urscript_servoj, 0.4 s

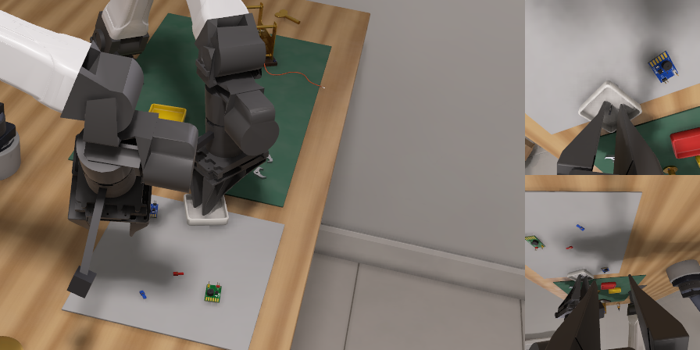R joints 16 -1 110 73 53 -96, 291 -162 106, -20 57 -80, -93 -36 -2, 42. L joints 40 27 94 62 97 101, 334 37 18, 5 11 -99, -87 50 2, 18. Camera 657 -902 813, -20 78 -59, 94 33 12
servoj([0.2848, -0.0157, 1.9192, 1.2821, 0.9251, -1.6697]) # right
rq_move(113) # right
servoj([0.7048, 0.4648, 1.6343, 1.0806, 1.6893, 1.7575]) # left
rq_move(194) # left

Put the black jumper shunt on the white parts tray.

servoj([0.7048, 0.3165, 1.6070, 1.2506, 1.6889, 1.7605]) # left
